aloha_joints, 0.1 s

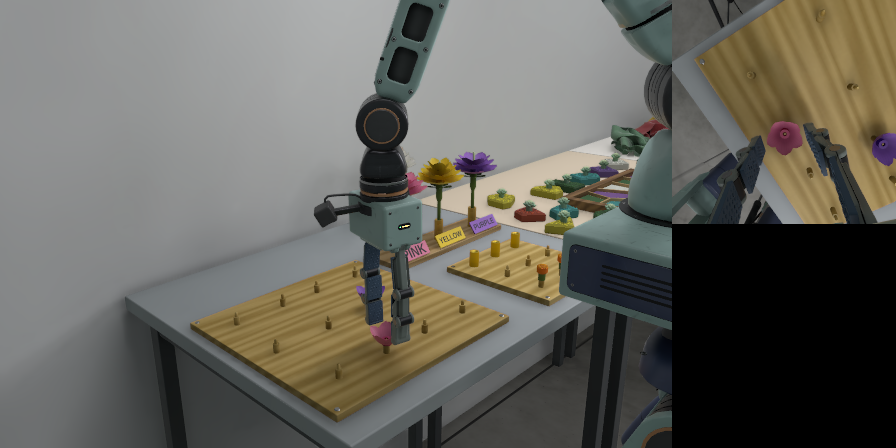R joints -36 32 3 128 -5 20 -33, 320 228 54, 0 -1 -100, 97 -24 0, 57. Torso joints 384. Base. Camera -254 817 475, 71 -62 -32, -67 -75 -4
[-0.631, 0.565, 0.045, 2.233, -0.091, 0.355, -0.575, 0.41, 0.384, 0.000, 0.000, 0.000]

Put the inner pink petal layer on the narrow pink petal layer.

[-0.631, 0.570, 0.045, 2.233, -0.092, 0.349, -0.575, 0.41, 0.384, 0.000, 0.000, 0.000]
